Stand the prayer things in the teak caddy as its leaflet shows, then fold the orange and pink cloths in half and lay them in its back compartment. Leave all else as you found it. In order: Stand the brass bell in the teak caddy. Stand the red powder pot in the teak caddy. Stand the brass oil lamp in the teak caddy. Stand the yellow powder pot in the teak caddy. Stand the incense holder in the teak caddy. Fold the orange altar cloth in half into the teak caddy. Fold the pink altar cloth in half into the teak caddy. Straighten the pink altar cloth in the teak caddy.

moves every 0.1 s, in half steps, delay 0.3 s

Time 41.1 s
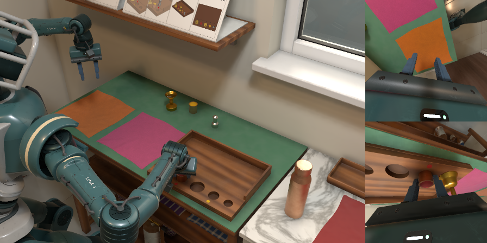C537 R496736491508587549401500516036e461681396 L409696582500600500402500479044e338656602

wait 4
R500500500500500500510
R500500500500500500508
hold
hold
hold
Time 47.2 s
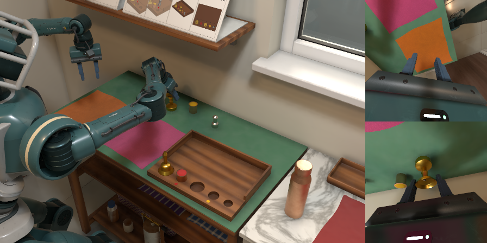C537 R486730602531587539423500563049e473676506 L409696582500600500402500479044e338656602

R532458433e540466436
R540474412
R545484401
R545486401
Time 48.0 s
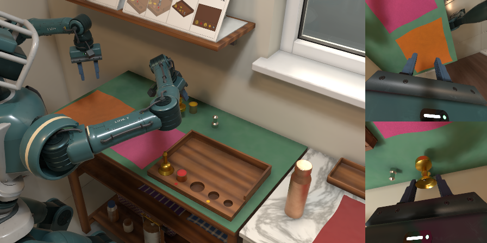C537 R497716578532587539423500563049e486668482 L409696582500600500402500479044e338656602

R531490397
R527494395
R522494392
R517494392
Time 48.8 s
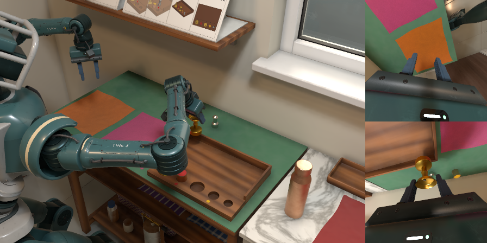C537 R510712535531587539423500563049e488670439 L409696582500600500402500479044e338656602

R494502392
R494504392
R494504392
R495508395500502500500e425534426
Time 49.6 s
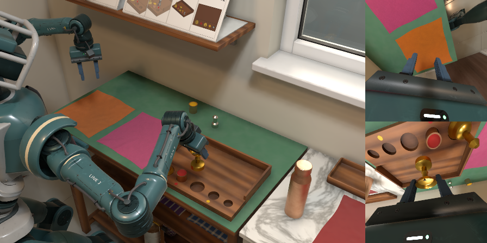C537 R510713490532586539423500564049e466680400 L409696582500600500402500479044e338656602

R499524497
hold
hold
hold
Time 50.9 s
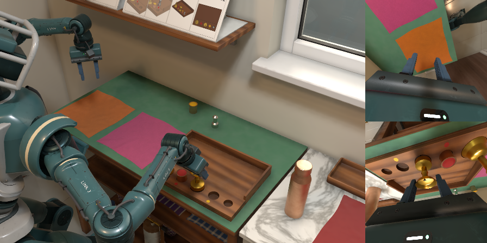C537 R509725482532587539423500564049e458683393 L409696582500600500402500479044e338656602

R500512500
R500510500
R500506500
hold
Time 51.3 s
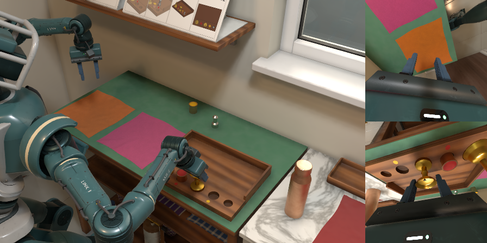C537 R509728481532587539423500564049e458682393 L409696582500600500402500479044e338656602

hold
R500504500498500499511
hold
hold
hold
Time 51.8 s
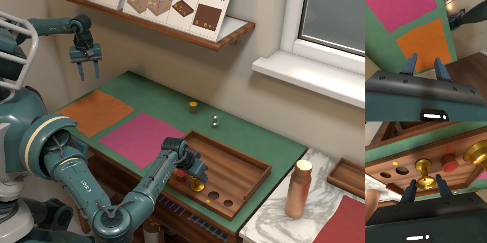C537 R509728482532586539423500564049e458682393 L409696582500600500402500479044e338656602

R498488496
R493470491
R489450491e491508495
R486438496500498500500e497508498
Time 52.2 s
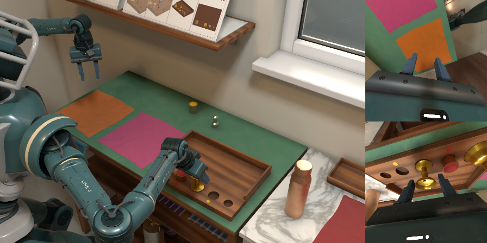C537 R509729482532586538423500564060e458682393 L409696582500600500402500479044e338656602

R487444522500494500500e520502514
R492466565500488500500
R496490597499484502500
R499502611499484502500
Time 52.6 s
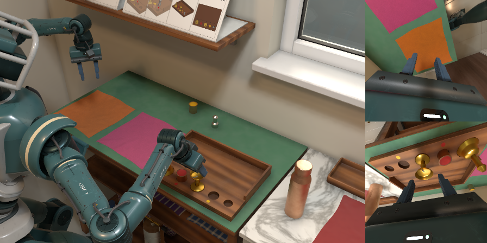C537 R507718480532586539423501563060e457683392 L409696582500600500402500479044e338656602

R498506613500484500500
R498506613501484498500
R498506613502484501500
R498506613502484501500
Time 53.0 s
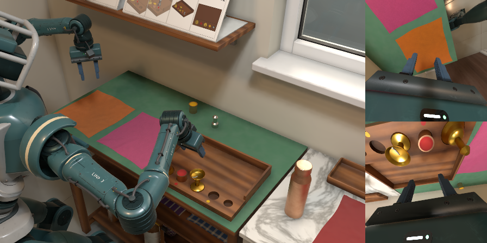C537 R506716500527587541416500554060e470679404 L409696582500600500402500479044e338656602

R498506613500484500503e545478596
R498506613501484498500e537476599
R499504611501484498500
R501504612501484498500
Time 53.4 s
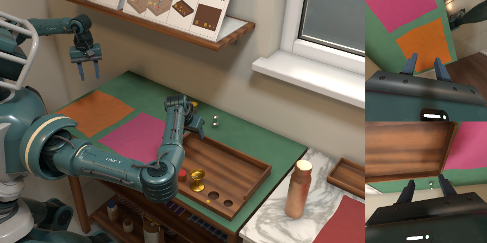C537 R505717524522587545410500544060e483674423 L409696582500600500402500479044e338656602

R500506614500484500500
R498506613500484500500
R498504613503482499500
R500504614503482499500
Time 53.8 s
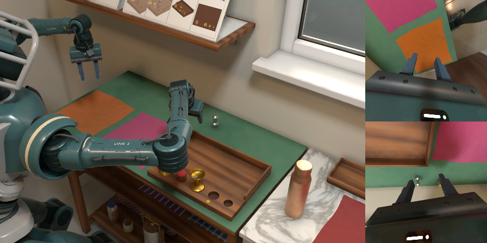C537 R505718548517587547406500534063e490670445 L409696582500600500402500479044e338656602

R501510608500484500500e484504609
R501518600500486500500e477508605
R503526581501490498500
R505534554
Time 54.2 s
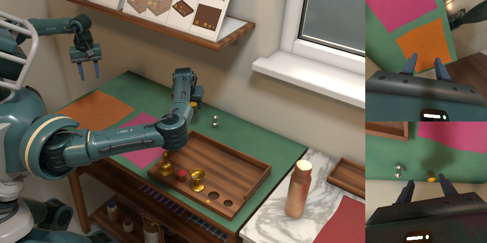C537 R505719571511587548402500522063e490671467 L409696582500600500402500479044e338656602

R505526526
R505514508
hold
hold
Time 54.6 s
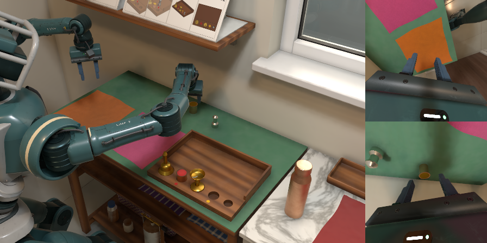C537 R505725586508587549401500516063e485674485 L409696582500600500402500479044e338656602

hold
R500500500
R501502503
R505512512
R509526519
R510538527
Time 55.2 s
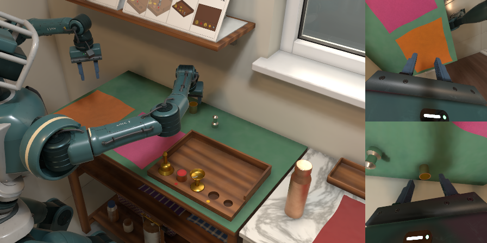C537 R505726586508587549401500516063e485675486 L409696582500600500402500479044e338656602

R509542528
R505540526
R504532521
R503518511
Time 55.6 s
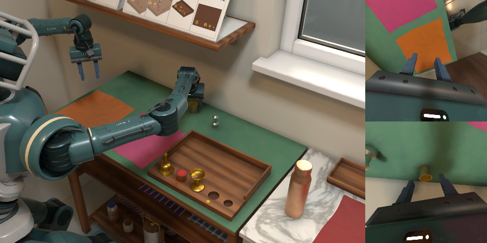C537 R507730590508587549401500516063e483678491 L409696582500600500402500479044e338656602

hold
R500502500
R500502500500500500463
hold
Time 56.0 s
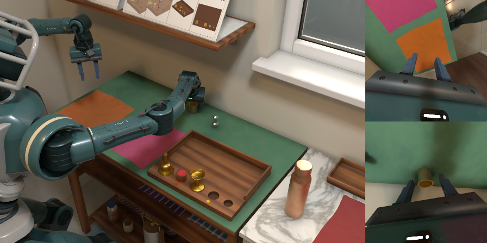C537 R508737594508587549401500516063e479682497 L409696582500600500402500479044e338656602

hold
hold
hold
hold
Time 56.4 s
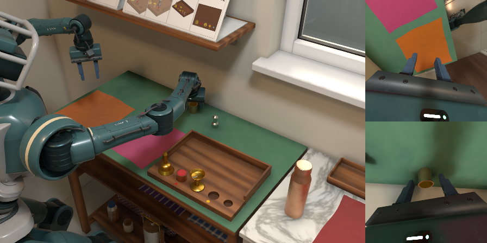C537 R508737594508587549401500516063e479682497 L409696582500600500402500479044e338656602

hold
hold
hold
hold
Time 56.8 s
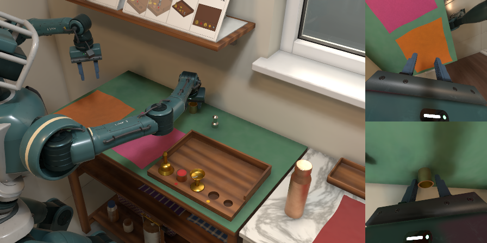C537 R508737594508587549401500516040e479682497 L409696582500600500402500479044e338656602

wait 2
R500478500
R500456496
R503438479e519462472
R504436458e526458448
R508442431e535464421
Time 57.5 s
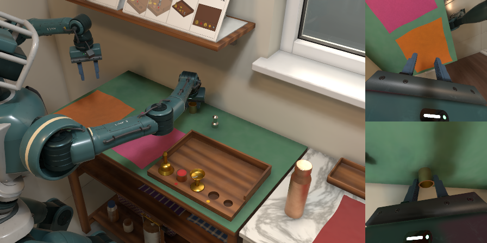C537 R508736594508587549401500516037e479682497 L409696582500600500402500479044e338656602

R512454409e536472403
R518468395
R521480389
R526488390
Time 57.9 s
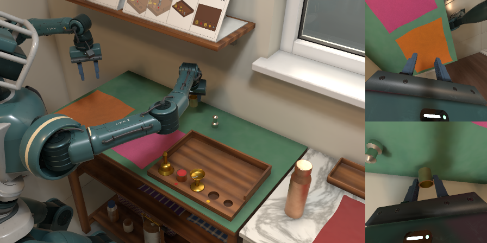C537 R509724586509587549401501516037e485674487 L409696582500600500402500479044e338656602

R527498391
R530502390
R531500388e495500399
R528500389
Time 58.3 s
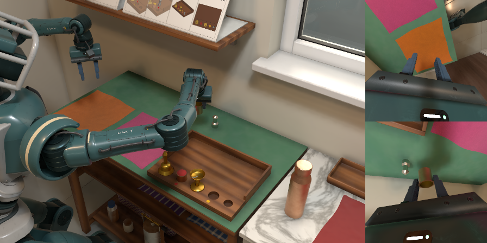C537 R513719564509587549401501516037e490672464 L409696582500600500402500479044e338656602

R526500392
R529502392
R531500393
R530498390
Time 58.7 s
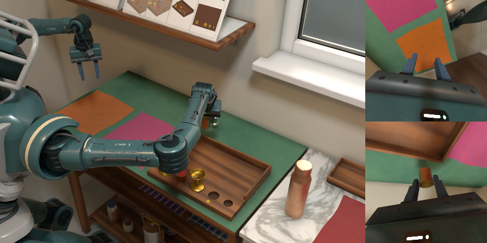C537 R519718541509587549401500516037e490673443 L409696582500600500402500479044e338656602

R527500391
R526500392
R526502390
R514502390
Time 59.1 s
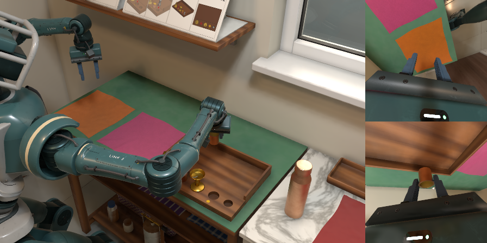C537 R525719518508587549401500516037e484675426 L409696582500600500402500479044e338656602

R495504390
R473506396
R459514404e434514431
R458526422e439516443 Le500504500
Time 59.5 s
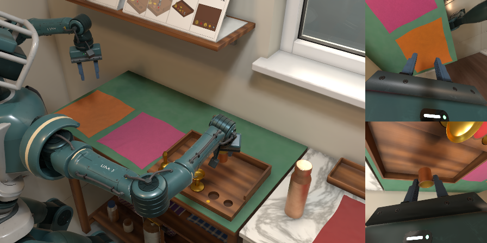C537 R530719496508587549401500516037e477677412 L409696582500600500402500479044e338656602

R468538444
R482544468
R490546485
R498528496
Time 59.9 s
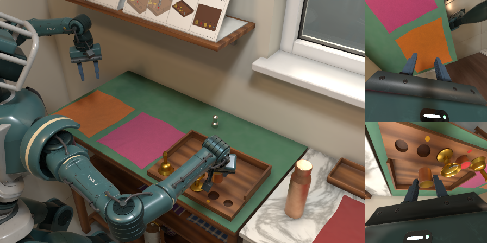C537 R523722476509587549401501516037e464679398 L409696582500600500402500479044e338656602

R500510500
hold
hold
R502502501
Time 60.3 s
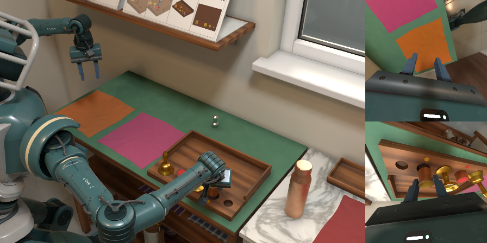C537 R520730471508587549401500516037e460679395 L409696582500600500402500479044e338656602

R503506499
R504510498
R503510499
R502512501
R500512500
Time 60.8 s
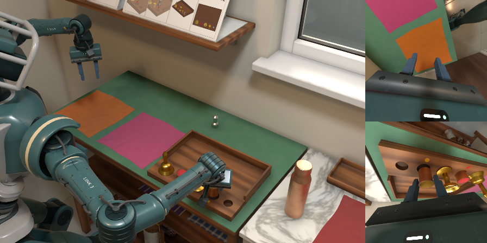C537 R521731471508587549401500516037e460679395 L409696582500600500402500479044e338656602

R500512500
R500510500
R500512500
R500512500
